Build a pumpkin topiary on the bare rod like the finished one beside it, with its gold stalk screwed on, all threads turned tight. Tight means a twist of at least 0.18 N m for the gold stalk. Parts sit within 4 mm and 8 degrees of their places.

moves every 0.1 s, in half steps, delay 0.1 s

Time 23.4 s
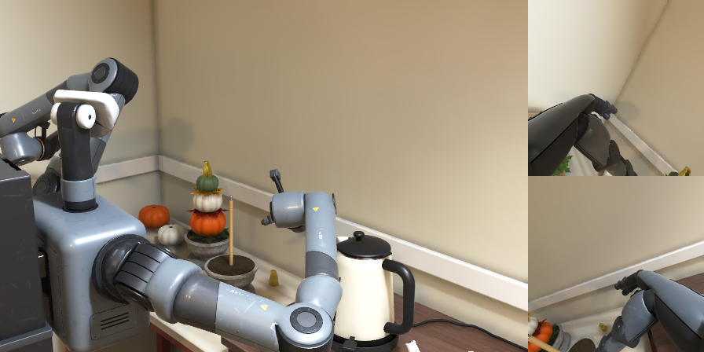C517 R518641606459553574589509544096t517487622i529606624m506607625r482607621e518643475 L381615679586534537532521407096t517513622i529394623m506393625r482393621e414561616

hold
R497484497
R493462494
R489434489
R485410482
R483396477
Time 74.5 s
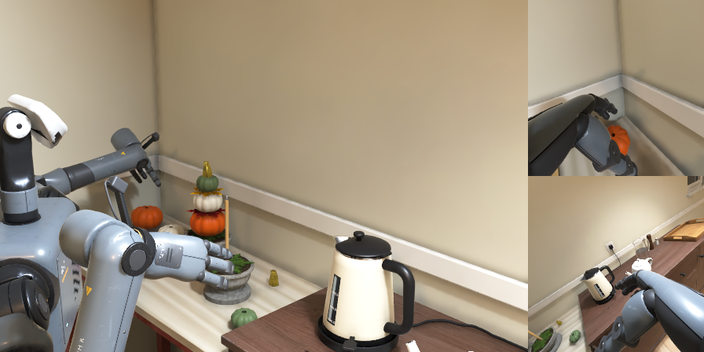C517 R472611484502553585599509492096t517487622i529606623m506607625r482607621e432666414 L411662749544587523545500411090t519502624i529396623m506394623r483404621e349640643

hold
Lt498505499i500504502m500505502r500495500
L488508502500492500500t498510498i500502502m500500502r499490500
L476522509500482500500t498515495i501492498m500493499r499485497
L463538516500470500500t499516494i501488495m500488496r499486495
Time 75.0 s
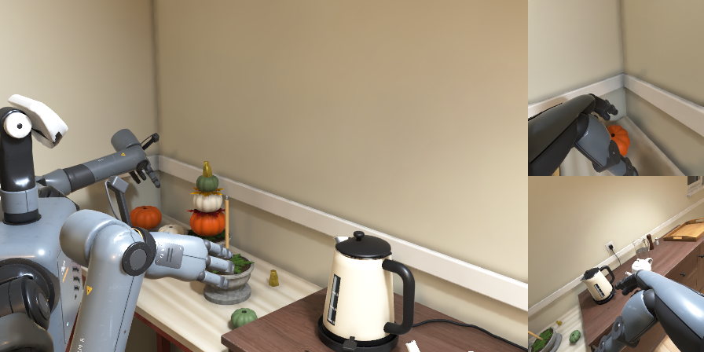C517 R472611484502553585599509492096t517487622i529606623m506607625r482607621e432666414 L408664750543587526551501414096t517511622i529395624m506394624r482394621e349641642

L456550521500462500500t500511495
L458562524500456500500t500504497
L464568529500454500500e533508515
L477568530500456500500e546506519
L488566530500458500500e562512522
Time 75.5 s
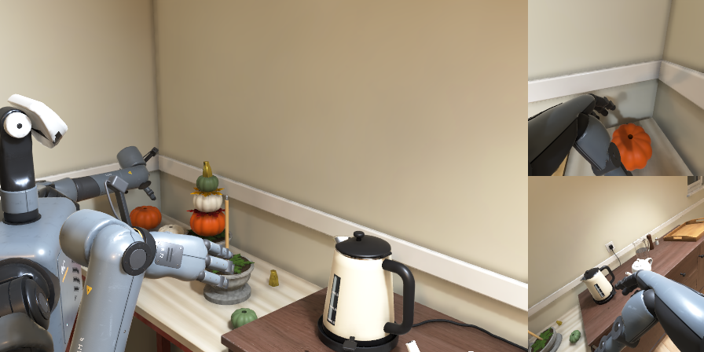C517 R472611484502553585599509492096t517487622i529606623m506607625r482607621e432666414 L398680758530587540580500440096t517520617i530386619m506385620r481385616e356644645

L497552525500466500500e560510518
L501534519500478500500
L501518508501488502500
hold
hold
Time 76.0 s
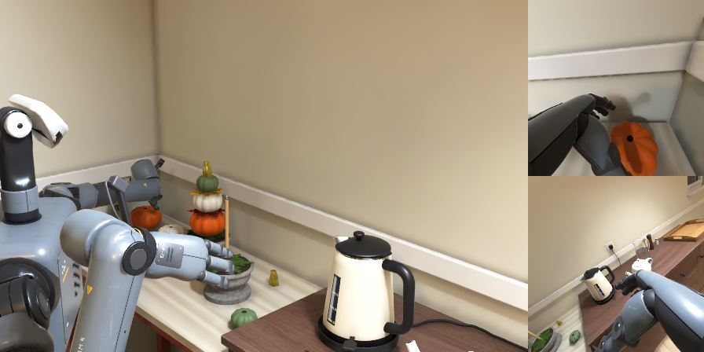C517 R472611484502553585599509492096t517487622i529606623m506607625r482607621e432666414 L397689762521587545590500457096t517520617i530386619m506385620r481385616e367646649

hold
hold
L509516507501500497500
L516534513
L518544519
L517546522
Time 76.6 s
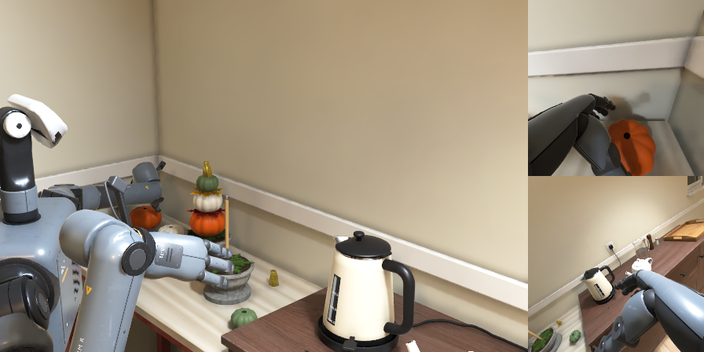C517 R472611484502553585599509492096t517487622i529606623m506607625r482607621e432666414 L399692763522586545590500457096t517520617i530386619m506385620r481385616e370648649

L511540519
L508530514
L504516509
hold
L500500500
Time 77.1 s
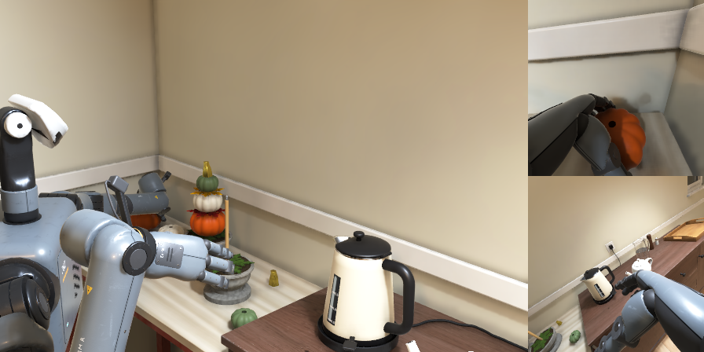C517 R472611484502553585599509492096t517487622i529606623m506607625r482607621e432666414 L402702768522586545590500457096t517520617i530386619m506385620r481385616e383652650

hold
hold
hold
Lt500498501i499505502m500505501r500505502
Lt501493503
Lt501493503i499505502m500505501r500505502
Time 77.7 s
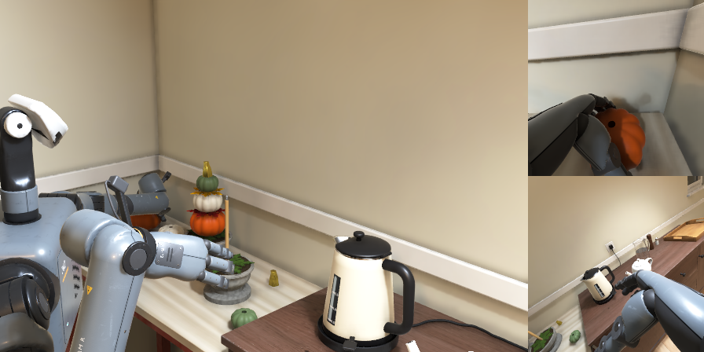C517 R472611484502553585599509492096t517487622i529606623m506607625r482607621e432666414 L402702768522586545590500457096t517518618i530390621m506388621r482389618e383652650

Lt501494503i500502501m500505501r500505502
Lt501491503i500502501m500505501r500505502
Lt501491503i499505502m500505501r500505501
Lt501491503m500505501r500505501
Lt501491503r500505501
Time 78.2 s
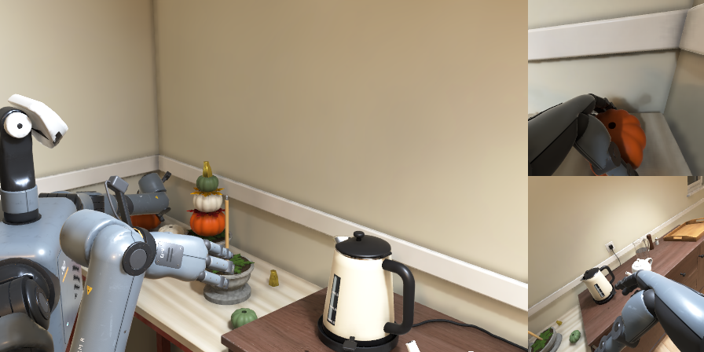C517 R472611484502553585599509492096t517487622i529606623m506607625r482607621e432666414 L402702768522586545590500457096t518511622i529392622m506393622r482396620e383652650

Lr500505501
Lr500505501
Lt501490502r500505501
Lt500490502r500505501
L500496500500502500500
L499478496
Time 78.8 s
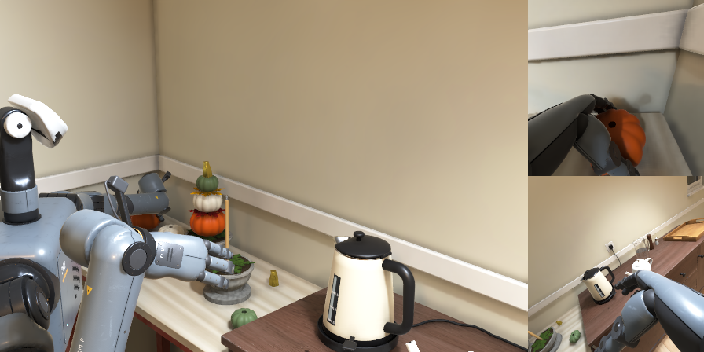C517 R472611484502553585599509492096t517487622i529606623m506607625r482607621e432666414 L402702768522586545590500456096t519509623i529392622m506394622r483400621e383652650

L497454493500504500500
L495438476499514498500e423480495
L493430460499524498500e396480484
L497424446500530500500e392482474
L507420433500534500500
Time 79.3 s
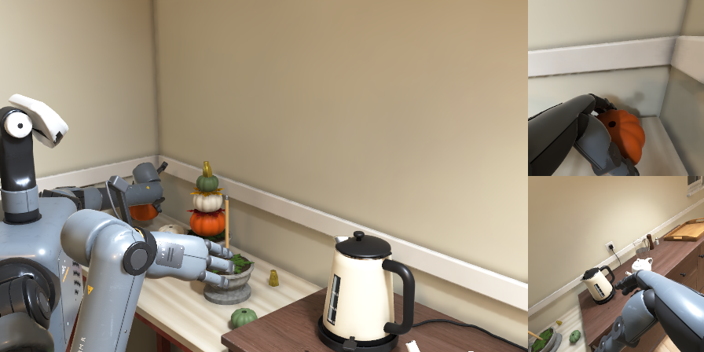C517 R472611484502553585599509492096t517487622i529606623m506607625r482607621e432666414 L401690763527586543585499448096t519507623i529393622m506395622r483401621e367648648

L515422426500536500500t500493501
L522424423498536501500t500492501
L528428421498536501500
L532432420500538500500t500492501e461520470
L534436419500538500500e470522473
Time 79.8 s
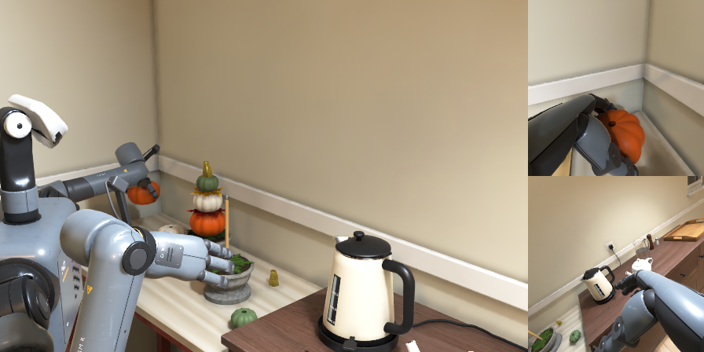C517 R472611484502553585599509492096t517487622i529606623m506607625r482607621e432666414 L407667741540586531561500421094t519505623i529393622m506395622r483401621e344648637

L538438419497536499500m500503500e480516480
L540440419497536499500e495526487
L542442418498536501500e498526490
L543442420498536501500e498508494
L544444419497536499500e497498499
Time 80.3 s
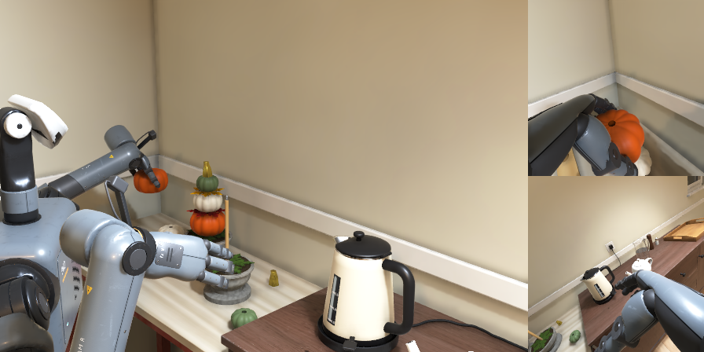C517 R472611484502553585599509492096t517487622i529606623m506607625r482607621e432666414 L418650718547587516532501405092t519503623i529393622m506395622r483402621e341652634

L547444416497538499500e501494504
L549446415498538501500
L551448419500536500500
L553450418499536498500
L553450418497536499500
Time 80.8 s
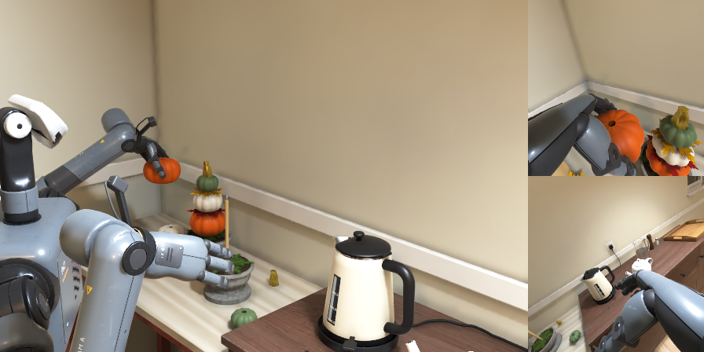C517 R472611484502553585599509492096t517487622i529606623m506607625r482607621e432666414 L431635695550587500498501400092t519503623i529394623m506396622r483402621e343651636

L554452418497538499500e526484522
L557454419498538501500e526476524
L557454419498536501500e531474527
L559458418500536500500e536474527
L561460417499536498500e538472526
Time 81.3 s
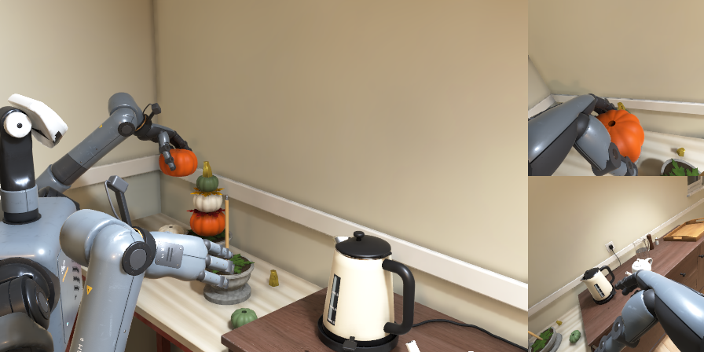C517 R472611484502553585599509492096t517487622i529606623m506607625r482607621e432666414 L446623672546587482464500407091t519503623i529394623m506396622r483402622e351644643

L563464418497536499500e540466526
L567468422497536499500
L574476423499536498500
L579488425500534500500
L576510441500534500500
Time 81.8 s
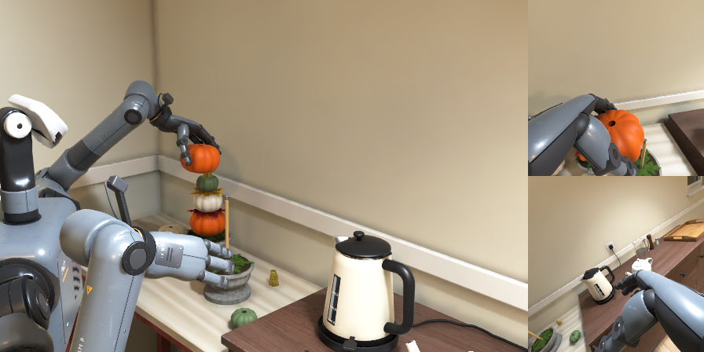C517 R472611484502553585599509492096t517487622i529606623m506607625r482607621e432666414 L462615651539587469438500422091t519503623i529394623m506396622r483402622e360636648

L568536466499532498500
L548548486499524498500
L523546500e493504498
L508532504499502498500e488504496
hold
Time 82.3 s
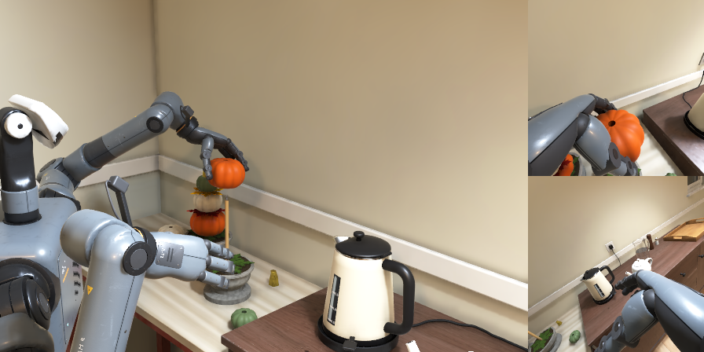C517 R472611484502553585599509492096t517487622i529606623m506607625r482607621e432666414 L477624642530587460421500439091t519502623i529394623m506396622r483402622e365631650

hold
hold
hold
L500502500
L501514502
